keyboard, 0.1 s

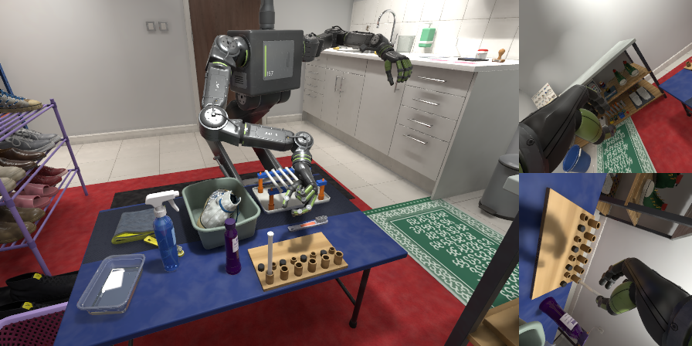R 90 458 644, -65 48 -58, 74 27 -61, 20, tips 15 29 124, 24 64 125, 6 64 125, -10 41 66, -21 39 59. L 584 184 1189, 11 92 -37, -24 39 89, 30, tips 15 -24 124, 21 -69 126, 4 -70 125, -13 -71 121, -27 -72 110. Base. Camera 631, 0 47 88, 100 0 0

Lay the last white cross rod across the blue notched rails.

R> a6 f10 s21 k5 e1
